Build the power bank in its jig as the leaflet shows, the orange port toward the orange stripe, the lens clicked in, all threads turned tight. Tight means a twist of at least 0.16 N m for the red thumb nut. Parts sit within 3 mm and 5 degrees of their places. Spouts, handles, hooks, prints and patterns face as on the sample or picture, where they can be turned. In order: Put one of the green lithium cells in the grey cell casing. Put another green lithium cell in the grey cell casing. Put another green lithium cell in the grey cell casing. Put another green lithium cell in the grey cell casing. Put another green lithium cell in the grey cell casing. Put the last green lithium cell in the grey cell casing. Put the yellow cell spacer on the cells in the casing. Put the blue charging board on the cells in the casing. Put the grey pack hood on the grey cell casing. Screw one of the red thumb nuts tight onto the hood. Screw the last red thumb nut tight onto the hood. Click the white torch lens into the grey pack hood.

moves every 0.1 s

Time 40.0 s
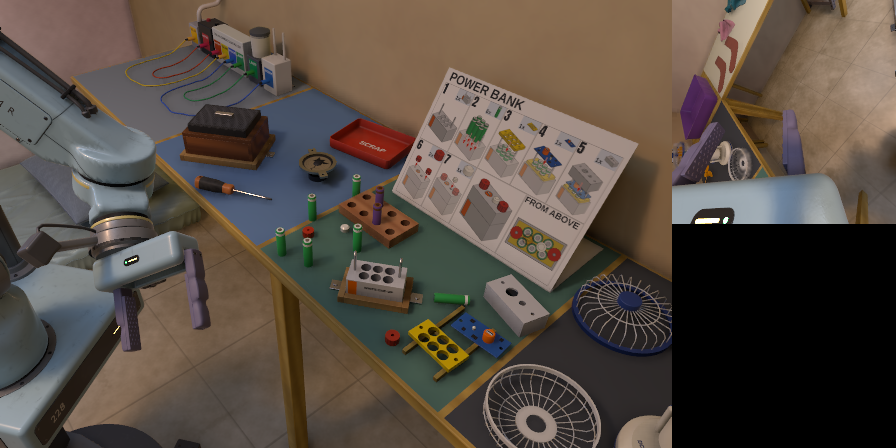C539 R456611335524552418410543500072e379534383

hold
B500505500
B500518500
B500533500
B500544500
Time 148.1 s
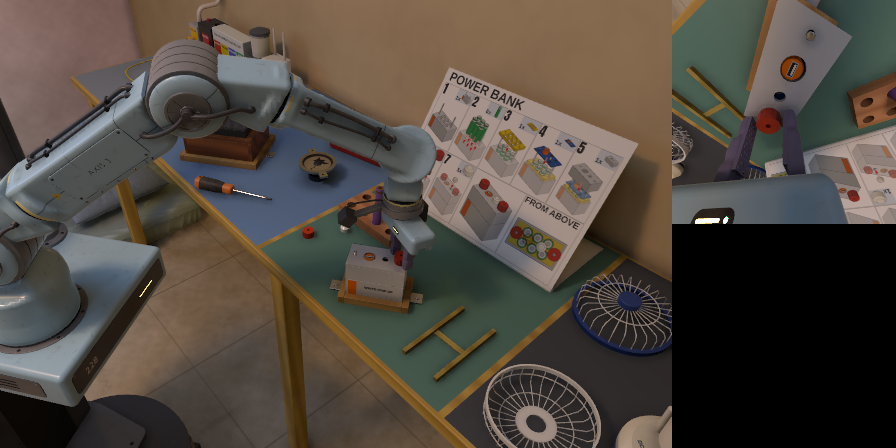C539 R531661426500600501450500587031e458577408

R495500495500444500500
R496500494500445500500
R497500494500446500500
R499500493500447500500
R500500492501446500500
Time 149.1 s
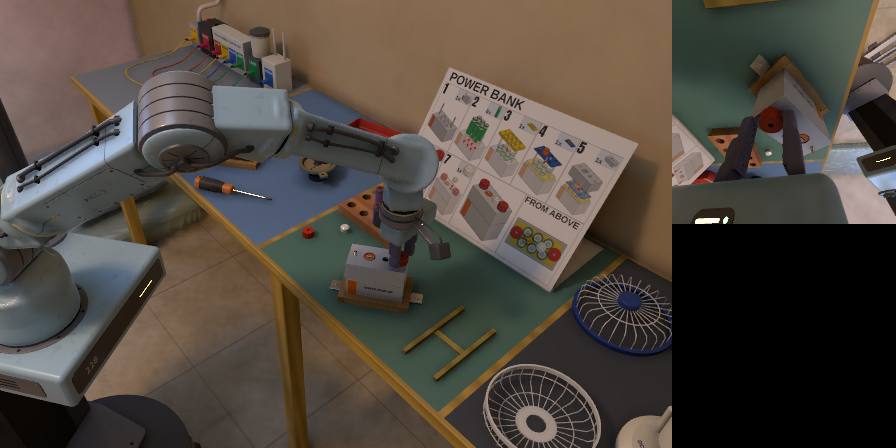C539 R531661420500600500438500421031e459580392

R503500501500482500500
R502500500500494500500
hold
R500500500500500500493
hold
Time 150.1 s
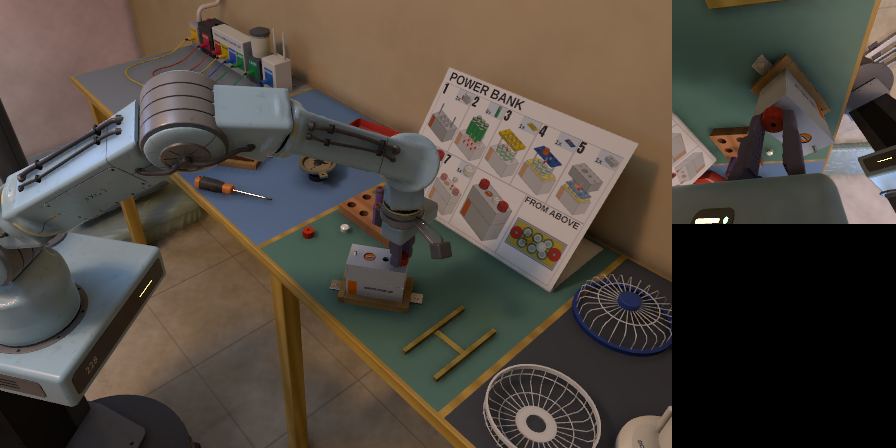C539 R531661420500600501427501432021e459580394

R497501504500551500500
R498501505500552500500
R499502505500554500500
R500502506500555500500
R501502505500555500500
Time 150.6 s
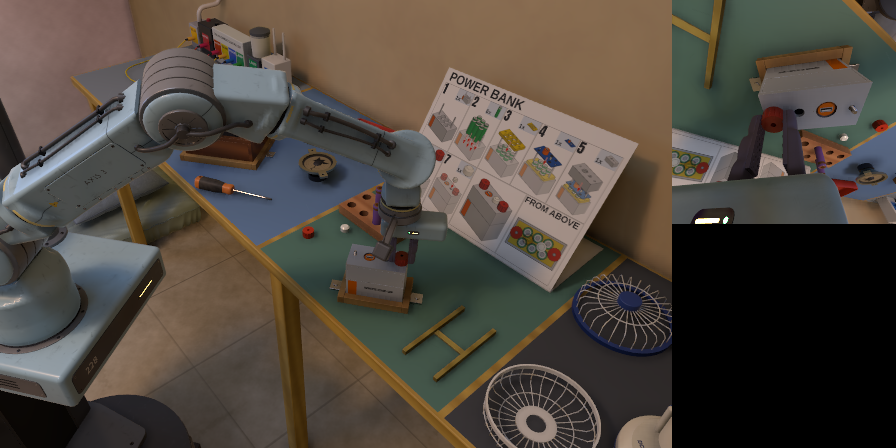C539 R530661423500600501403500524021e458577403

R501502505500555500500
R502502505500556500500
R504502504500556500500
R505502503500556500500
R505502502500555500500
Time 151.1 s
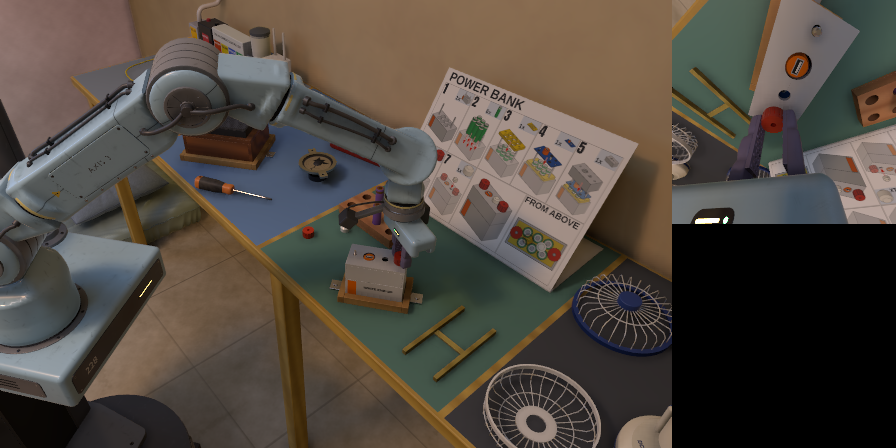C539 R532661425500600500471500596021e458577412

R505502501500555500500
R505502500500556500500
R505502499500556500500
R504502498500555500500
R504502497500555500500
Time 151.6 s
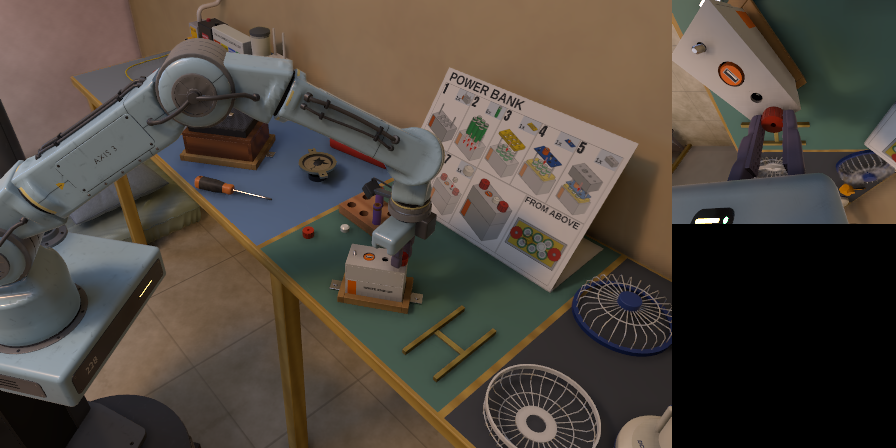C539 R534662424500600500569500573021e459580420

R503502497500555500500
R502502496500555500500
R501502496500555500500
R500502495500556500500
R499502496500555500500
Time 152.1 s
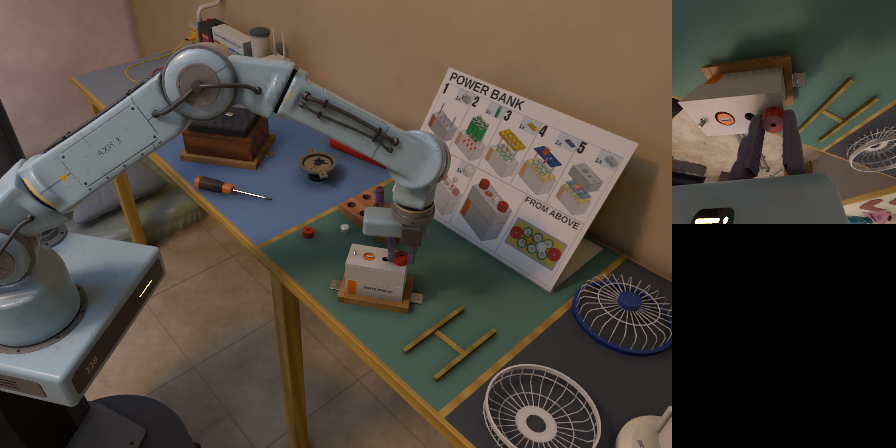C539 R535662422500600500598500479021e459582427

R498502496500556500500
R497502496500557500504
R496502498501554500490
R495501499501548500490
R495501499500543500490
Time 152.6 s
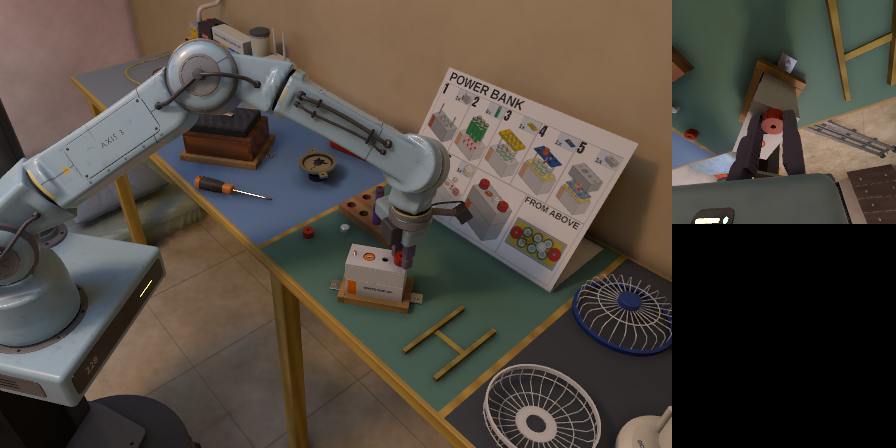C539 R534662420500600501544501410022e458585435

R496501500500540500500
R496501501500537500493
R496501502500534500500
R496501502500531500500
R497501502500528500500
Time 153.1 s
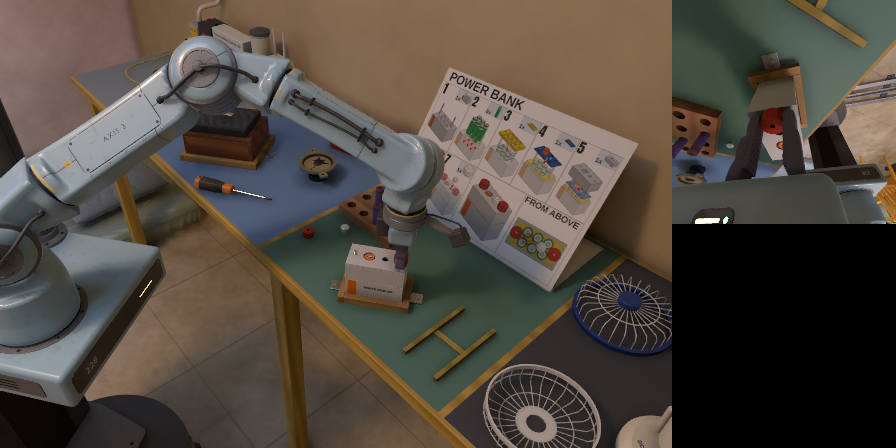C539 R532662420501600500473500404023e457587442

R498501502500523500500
R499501502501518500500e500509511
R499501502501511500500
R499501501500504501504
hold
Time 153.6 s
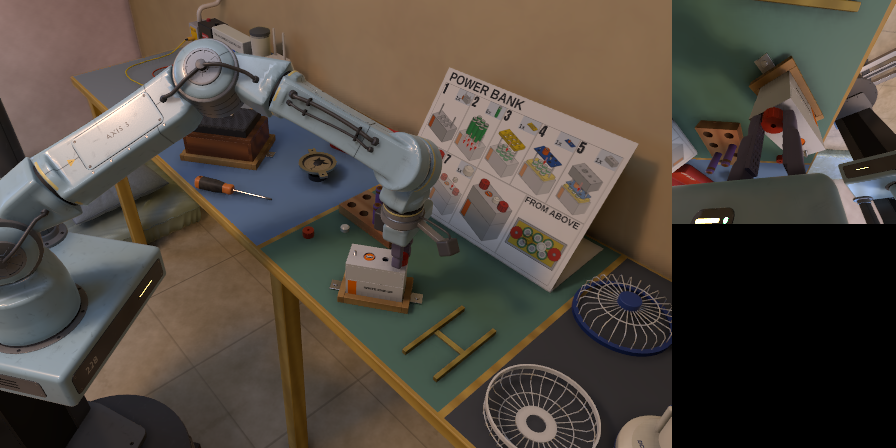C539 R531662420500600501447501415021e457590446

hold
hold
hold
R499501501500505500500e500506506
R499501501500509500500e501512511
R499501501500512500500e501514513
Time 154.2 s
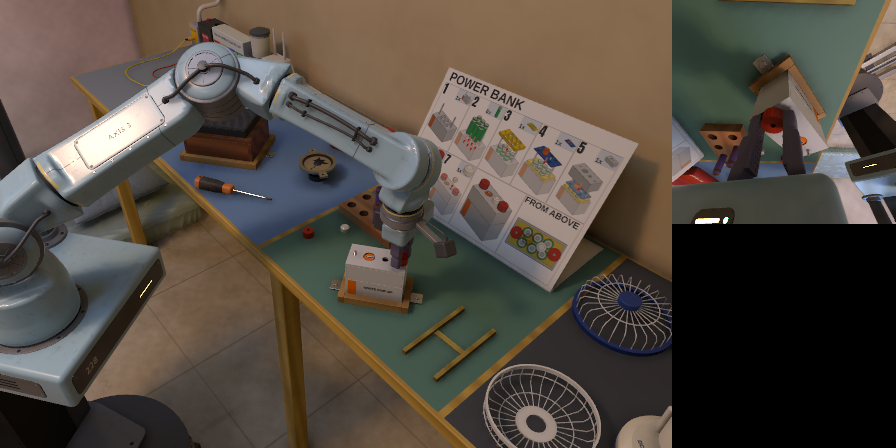C539 R531662420500600501442501418021e457592448

R499501501500513500500e501515513
R499501502500513500500e502516512
R500501502500512500500e502516511
R500501501500508500500
hold
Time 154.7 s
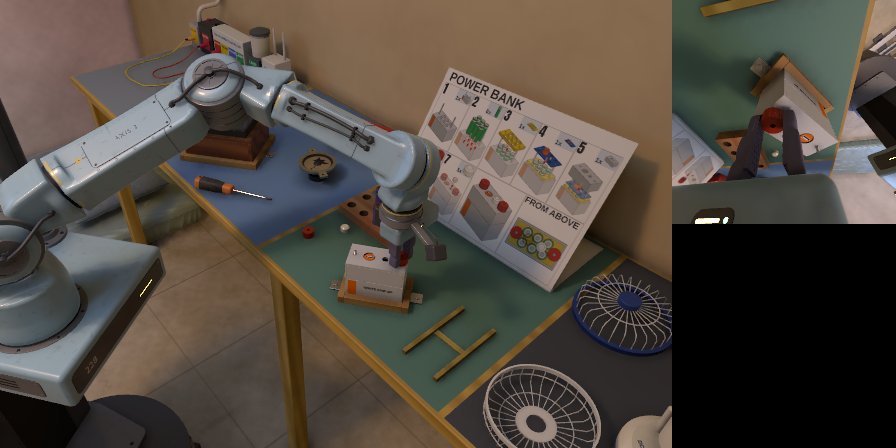C539 R530662421500600500428500431022e457599454

hold
R501501501500501500510
R501501501500501500509
hold
hold
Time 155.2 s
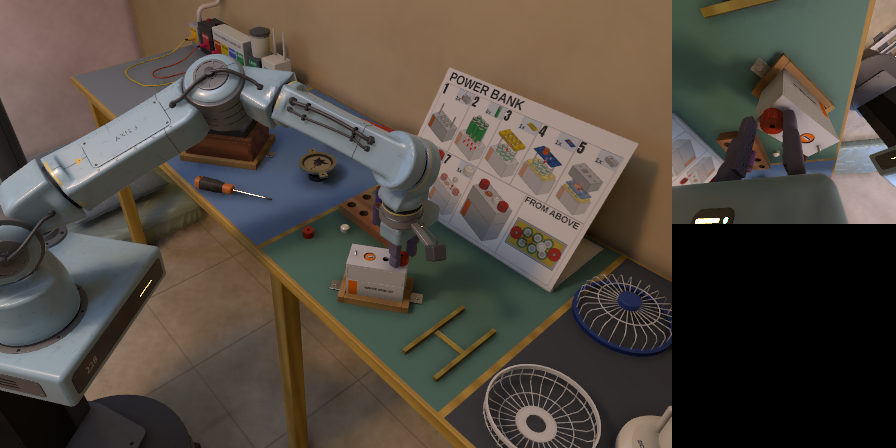C539 R530662421500600500427500431031e457600454

R500500500
R499499499e500502501
R498497498e500504503
R498491498e500503503
R499486500500499500500e499496500
R498483502500495500500e496490499
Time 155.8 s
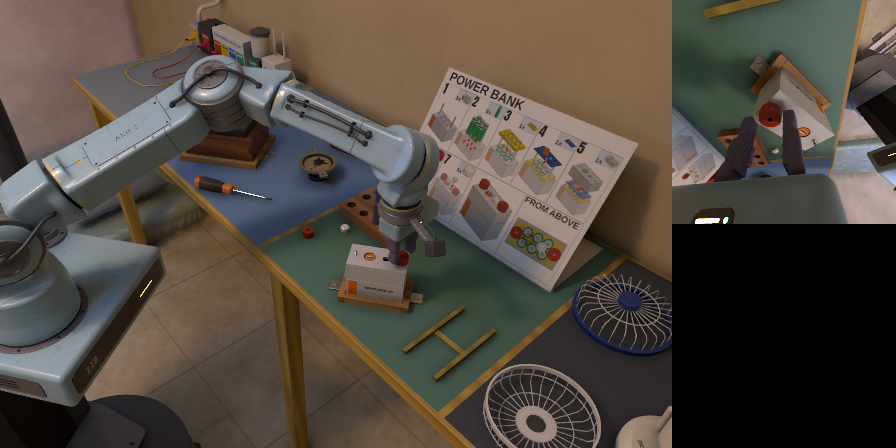C539 R530659420500600500428500431031e456600455

R496483505500489500500
R491488511500478500500
R488493516500468500500
R486496518500463501500
R485497518500461501500
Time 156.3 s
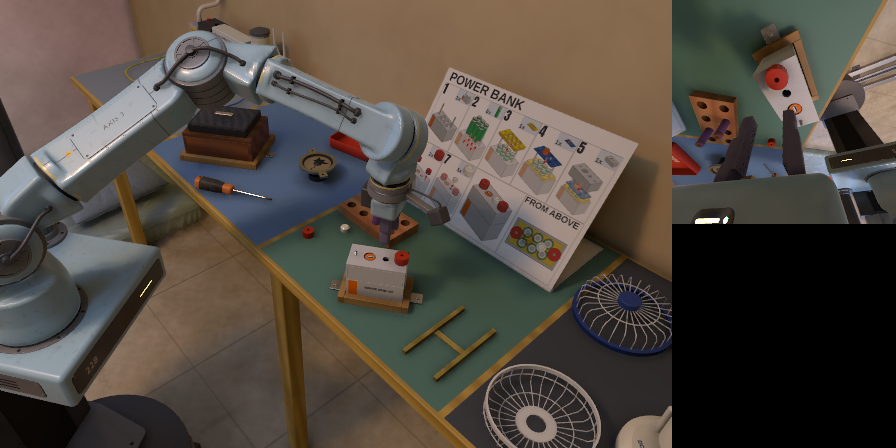C539 R525653427500600500465500406031e450590456

R485498519500460500500
R485498520500460500500
R485499520499460500500
R484500519499460500500
R484500519500460500500
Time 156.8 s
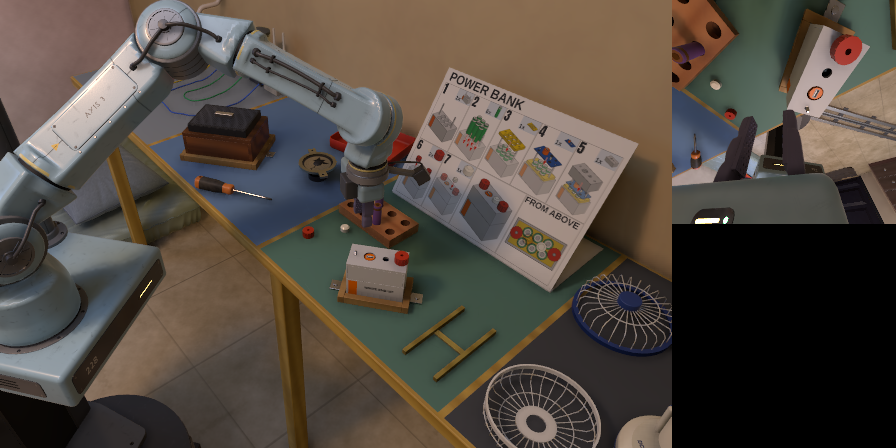C539 R516652437501600499539499408031e441578458

R485499519500460501500
R485499519500460501500
R485500519500459500500
R486501519500460500500e488487497
R485502519500461501500e489488497
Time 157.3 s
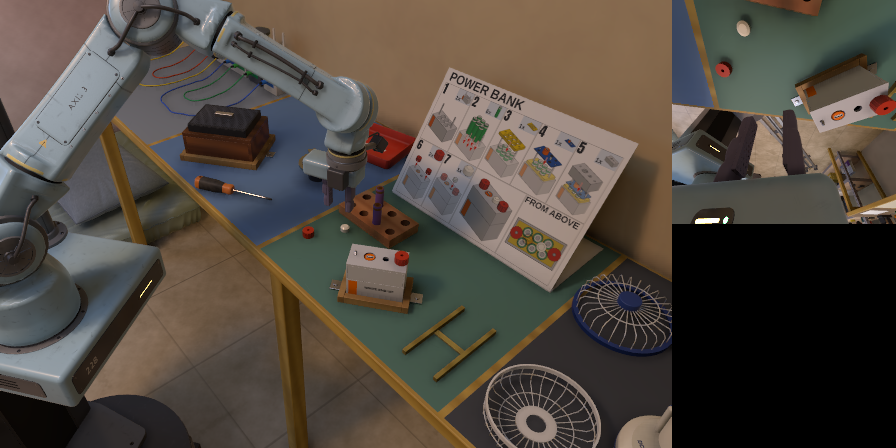C539 R508652447501600500592499461031e433569456

R485503520500460501500e490488496
R485503519500460500500
R485506519500461500500
R485508519500460501500
R485511519500460501500
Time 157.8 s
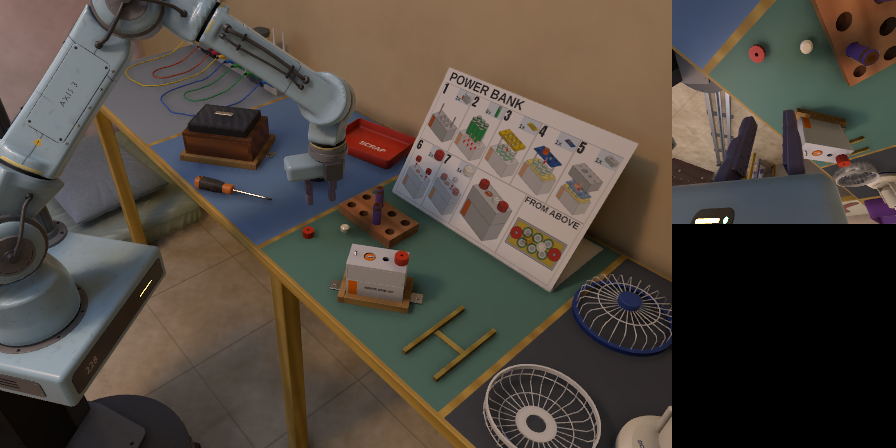C539 R500655458500600500594500535031e429563453

R485515519500461500500
R485522519500461500500
R486528517500463500500
R489534514500471501500
R493535509500482500500
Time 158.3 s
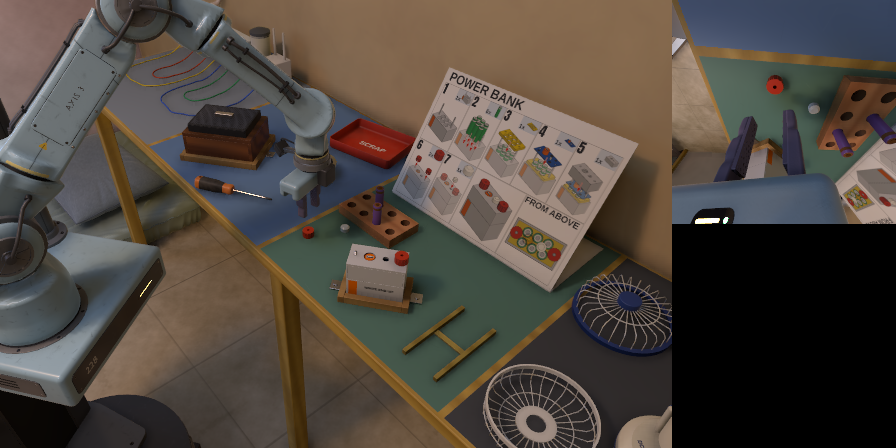C539 R492668467500600500550500586031e431565452

R496529504500491500500
R498519501
R500509500
R500503500500500500500
hold
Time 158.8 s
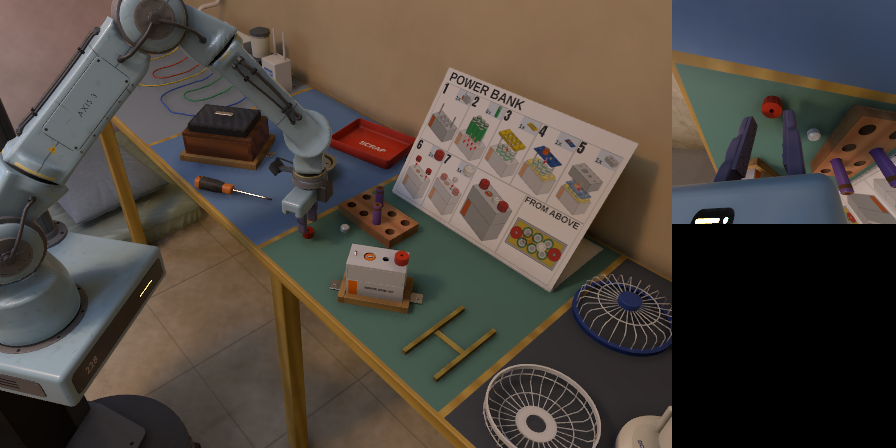C539 R491677469500600500543500590031e435569454

hold
R500506500
R500512500
R500514499
R499512499501500500496
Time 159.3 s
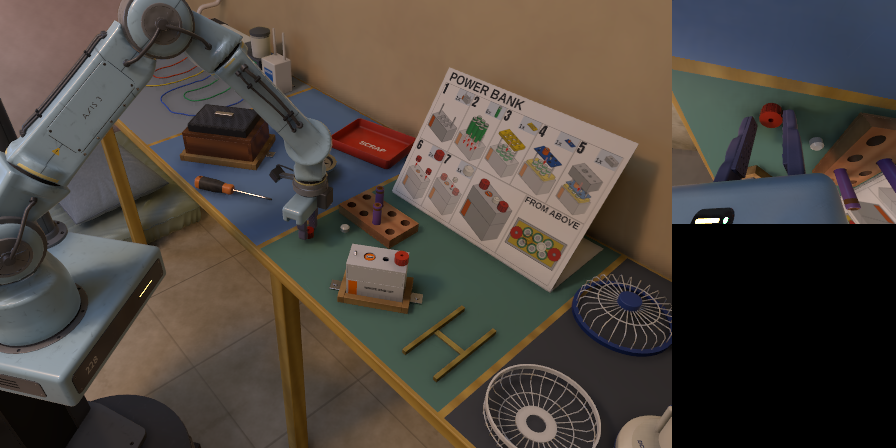C539 R491682468500600500543500590031e437571455

R499507499
R499503499500500500487
R500500499
hold
R500500500500500500492
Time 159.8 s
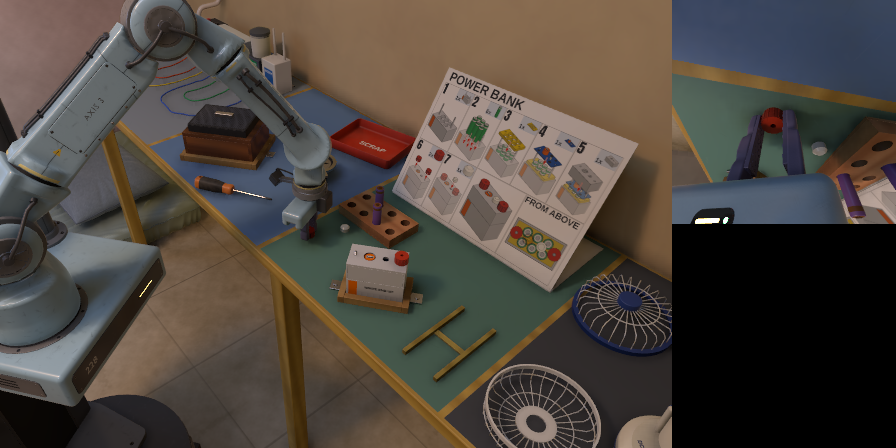C539 R491683468500600501543499590022e437572454

R500499500
R500492500
R501483499500499500504
R501471498500495500500
R502462496500489500500
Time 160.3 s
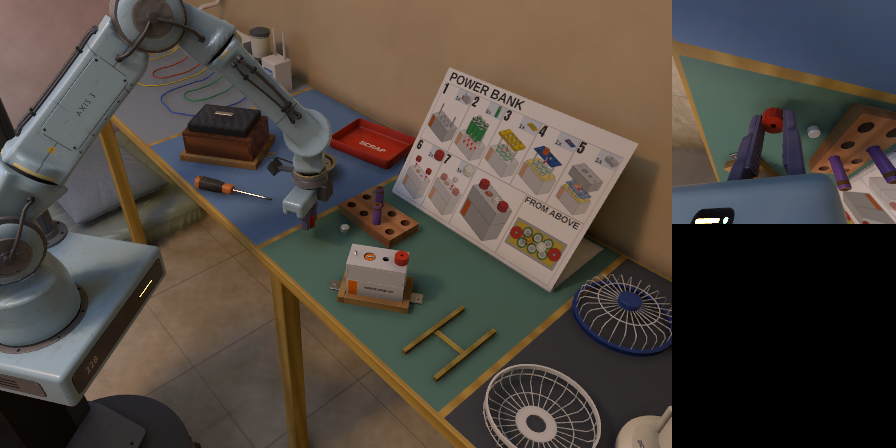C539 R491674467500600501538499593021e435568452

R504460490500478500500
R507463485500467500500
R509471483500462501500e499487475
R509480483500461501500e502492478
R509487483500460500500
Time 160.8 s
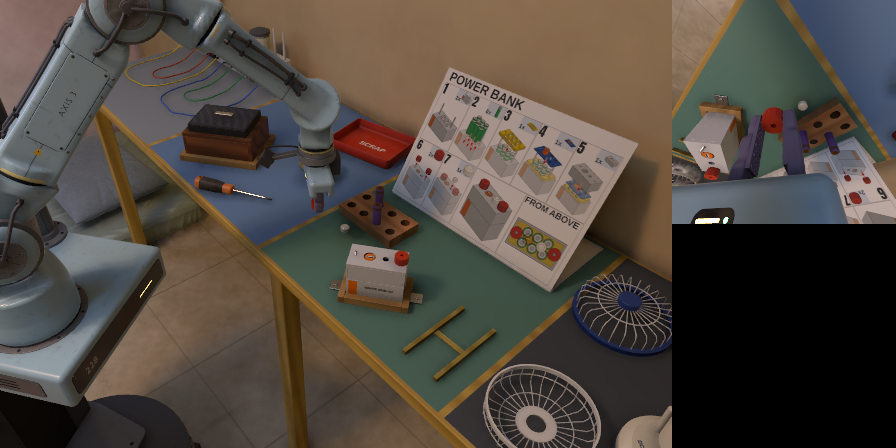C539 R495658459499600500475499597021e432559440

R509489481500459500500
R508492482500460500500
R509495483500460500500
R509497482500460500500
R509498482500460500500
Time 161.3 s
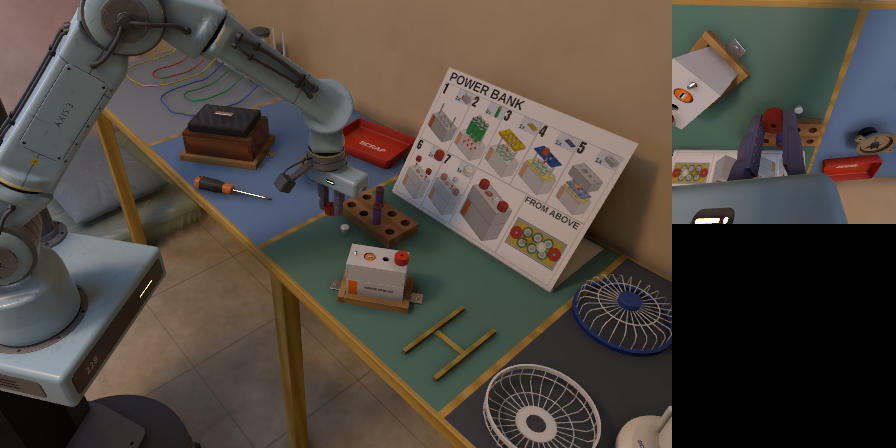C539 R500655449499600500415500553021e436558428

R509499482500460500500
R508499482500459500500
R508500482501459500500
R509500482501460500500
R509501482500460500500
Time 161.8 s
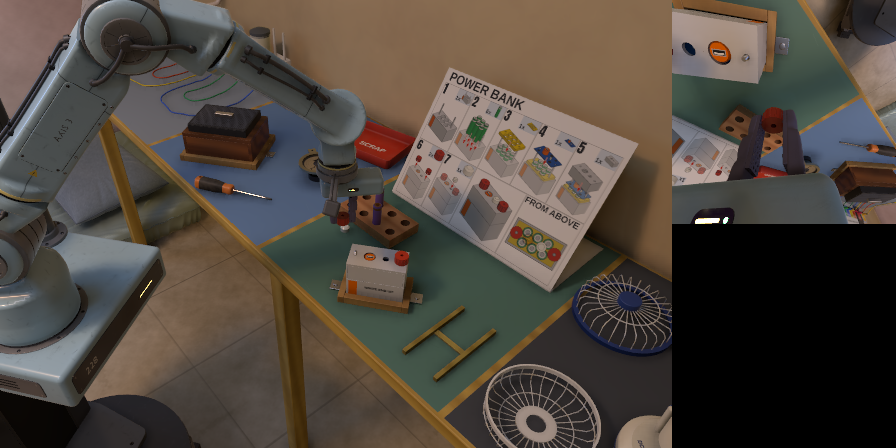C539 R505654440500600500401500486021e440559416

R509501482500460500500
R509501482500460500500
R509501482500460500500e506504482
R508502483501460500500e506505483
R508502483501460500500
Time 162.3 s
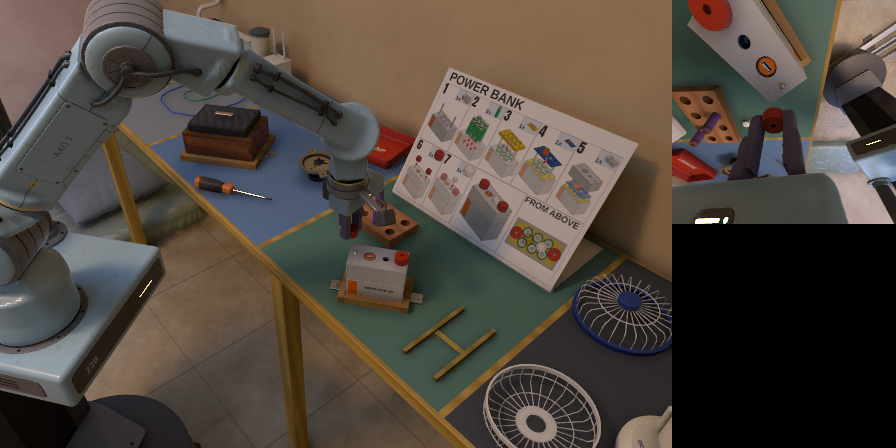C539 R510655430500600500444500417021e444561405

R508503483500463500500
R507504486500468500500
R505507491500477500500
R503507495500487500500
R501504498
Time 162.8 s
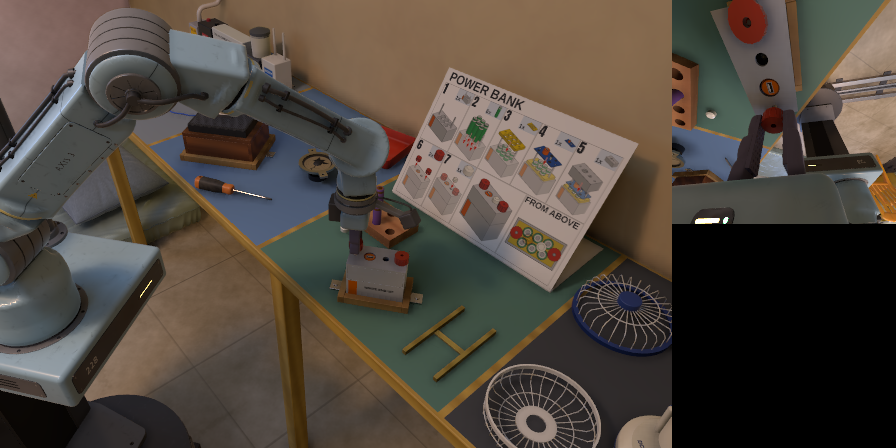C539 R513658424501600500484500401021e447564398

hold
R500500500500500500500
hold
R500501500
R499502501
R500504501500499501500
R500505501
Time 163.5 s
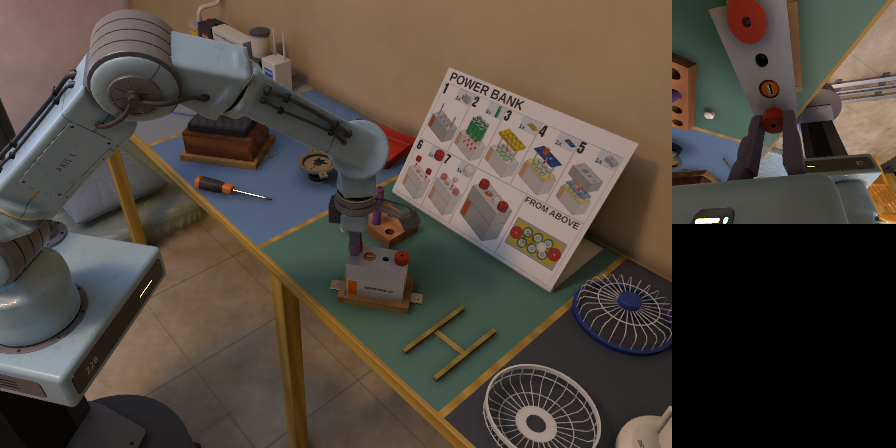C539 R513659424500600500485500401021e448565398

R500506500
R500505500
R500505500500502500500
R499503500500512500500
R497502500500525500500
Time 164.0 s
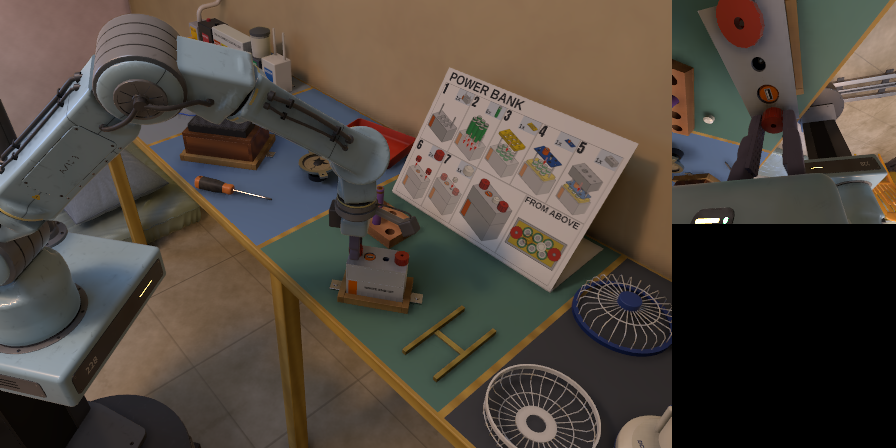C539 R513661424500600500482500402021e448566398

R496502501500540500500
R496502502500551500500
R496502503500555500500
R497502504500556500500
R498502505500557500500
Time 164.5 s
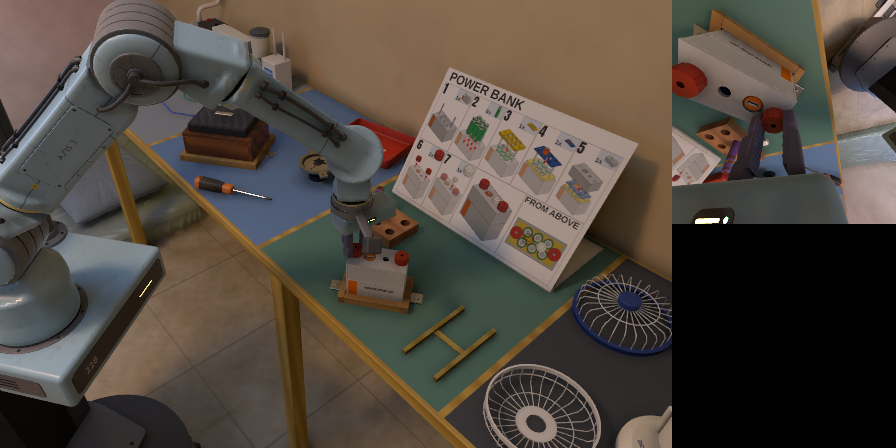C539 R511661425500600501415500447021e446563406

R499502505500559500500
R500502505500560500500
R501502505500559500500e498500526
R502502505500559500500
R503502504500560500500
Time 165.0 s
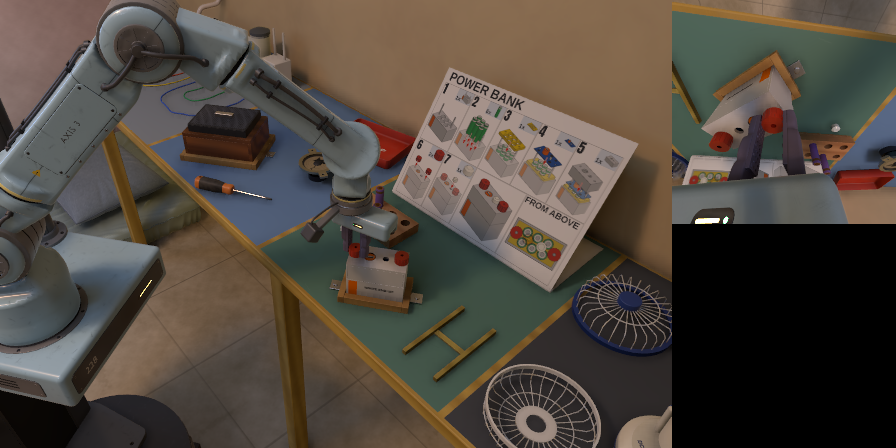C539 R511661428501600501414500551021e445563418

R504502503500560500500
R505502502500560501500
R505502501500559500500
R505502500500560500500
R505502499500559500500
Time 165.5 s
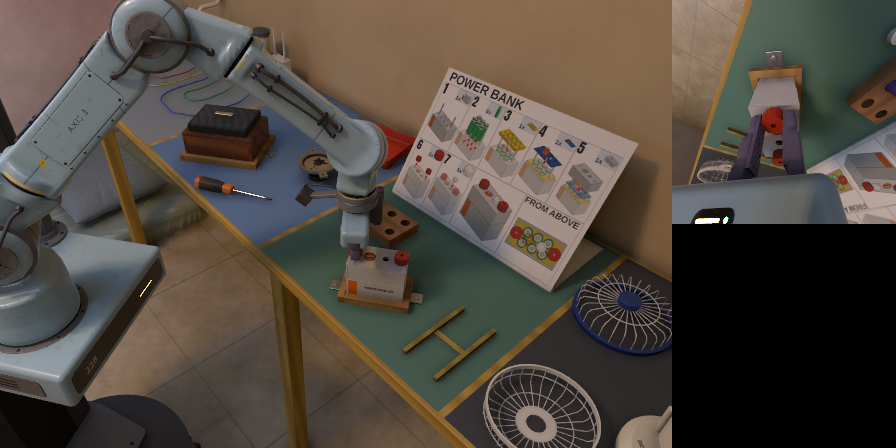C539 R514661430501600500517499598021e445566430

R505502497500559500500e501511524
R504502496501560500500e501512524
R503502496500560500500
R502503495500559500500
R501502494500559500500
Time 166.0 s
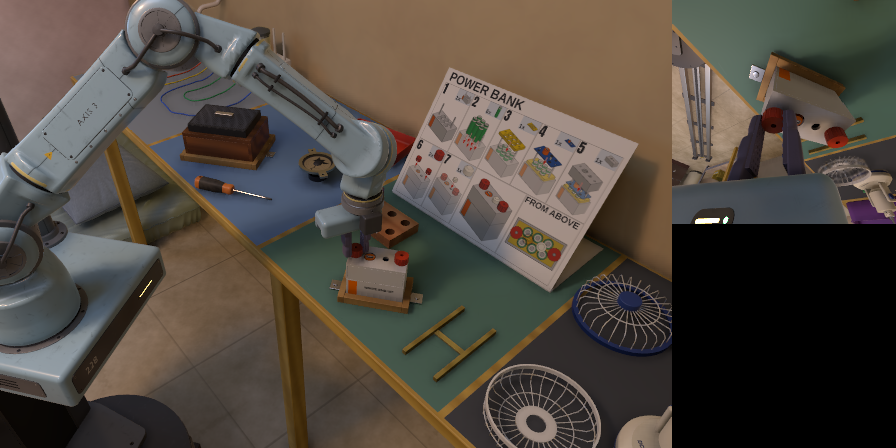C539 R516661428501600500596499529021e445571442

R500502494500560500500
R499503494500559500500
R498503495500559500500
R497503495500559499500
R496503496500559499500
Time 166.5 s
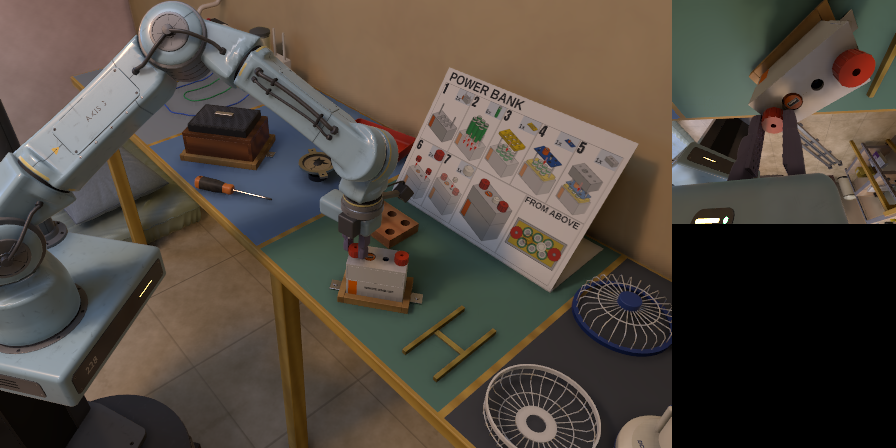C539 R515661425500600500569500428021e445579453

R495503497500559500500e500522524
R495503498500559500500e500525525
R495503499500558500500
R496502500500550500500
R497502501500537500500
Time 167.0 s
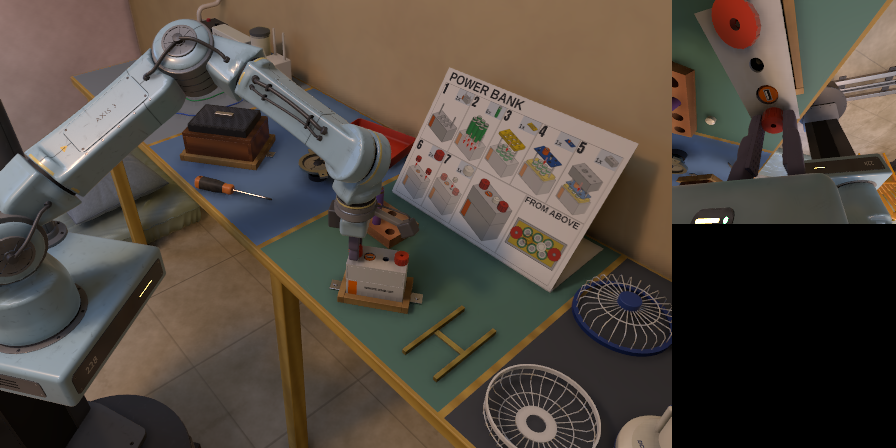C539 R512662424500600501473500404021e445590464

R498502501500521500500
hold
R500502500500502500500
hold
R500502500500500500510
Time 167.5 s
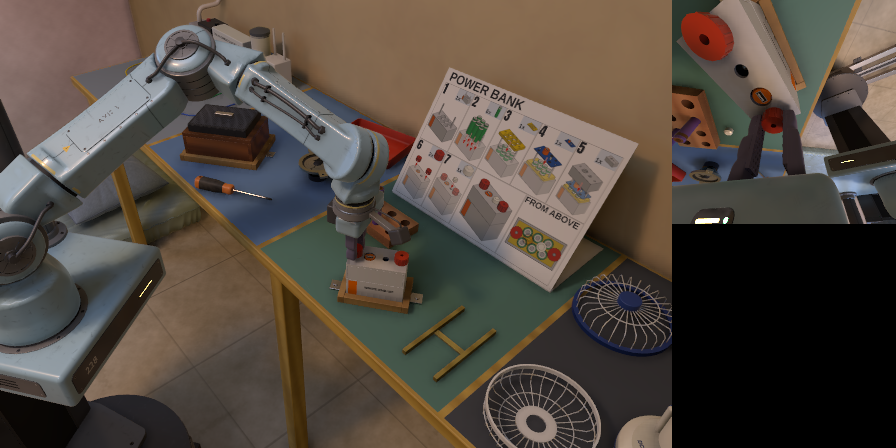C539 R512662425500600500455500411021e444592466

hold
hold
hold
hold
R501500498500491500500
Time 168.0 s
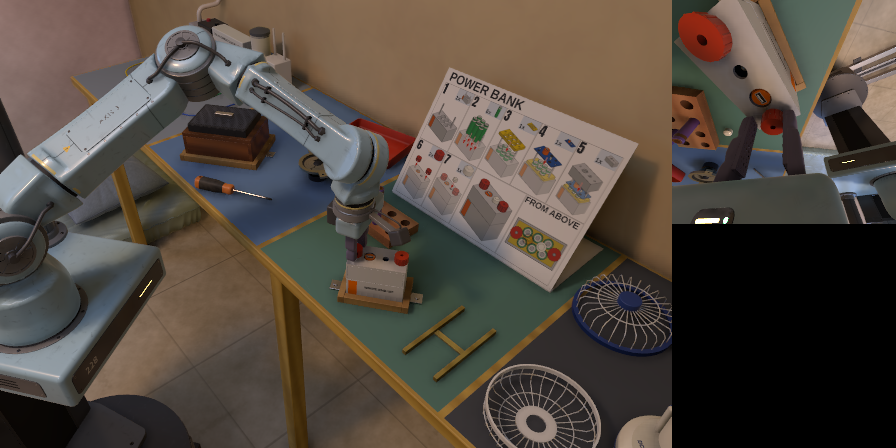C539 R512662425500600500456500410031e444592466

R501499495500478500500
R503498495500462500500
R506499498500449500500
R508499500500443500500
R508500502500442500500
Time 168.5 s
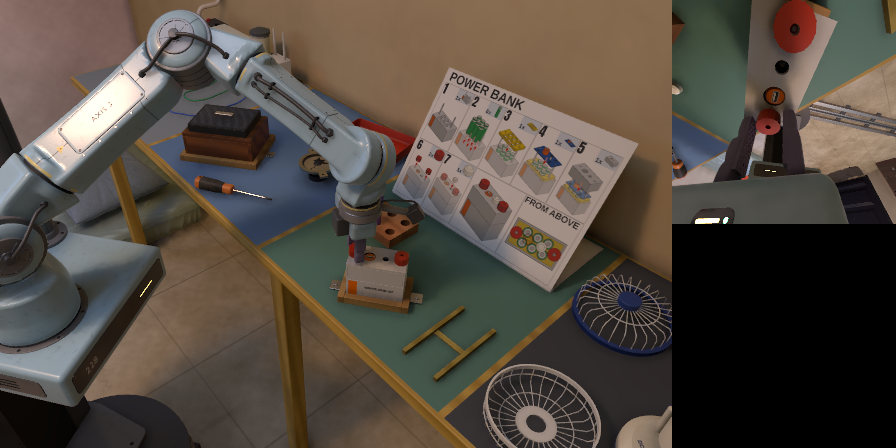C539 R514662423500600500528500404031e445583457

R507500504500441500500
R506500506500442500500e502486481
R504499506500442500500e501487482
R503500507500442500500e501487481
R501500507500442500500e500488480
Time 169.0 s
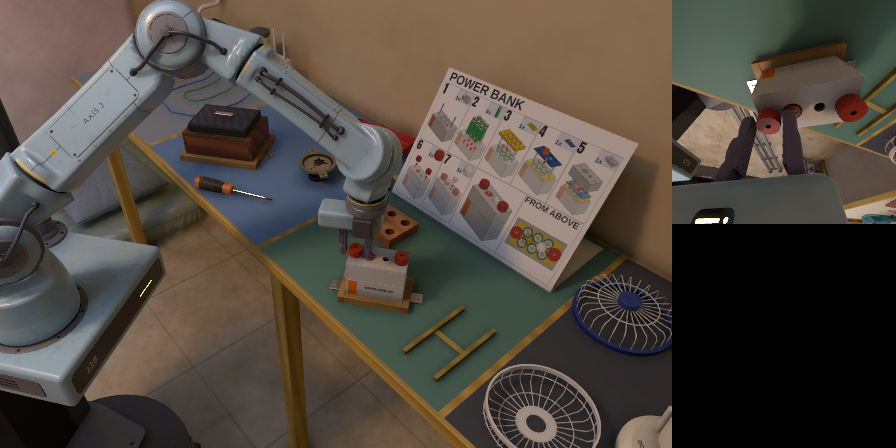C539 R517661427500600500600500492031e446575446

R500500508500442501500e500489481
R498499508500441501500e499489481
R496500507501441500500e499488481
R494500506501442500500
R494500505500442500500
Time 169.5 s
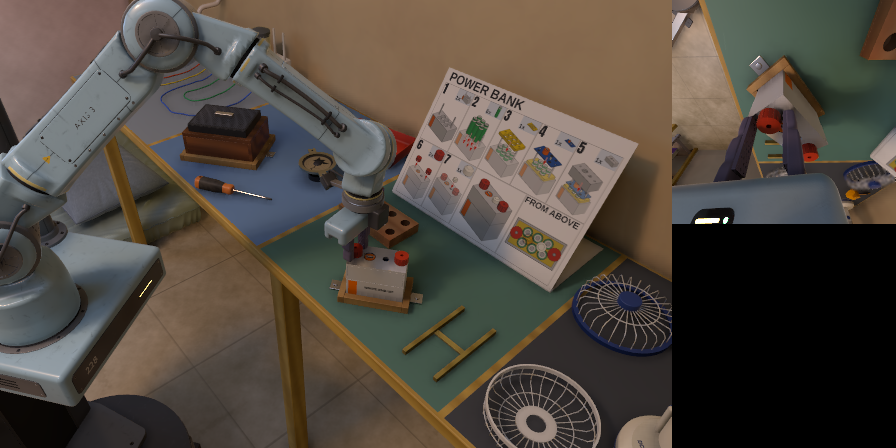C539 R515661430500600501561499579031e445569435

R493500503500442500500
R492500501500442500500
R492500499500441500500
R493500498500441500500
R493500497500442500500
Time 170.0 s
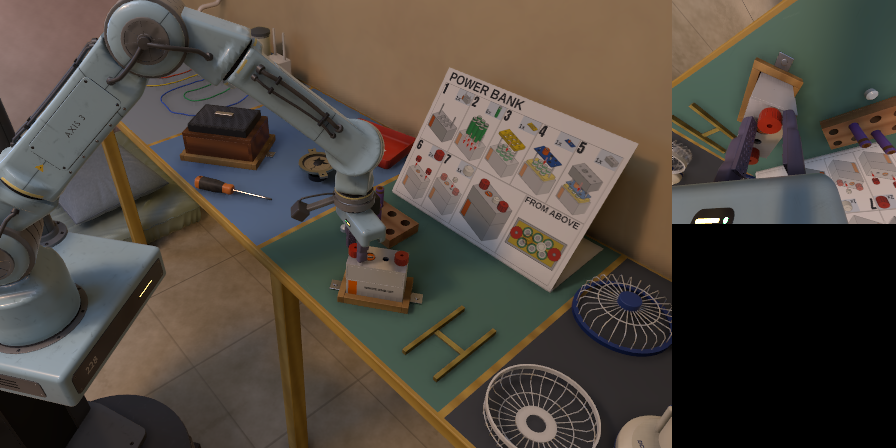C539 R511661430500600500447500585031e445564424

R494500496500442500500
R496499494500442500500
R496500492501443500500e500498480
R498500492501443500500e501499480
R500500493500444500500
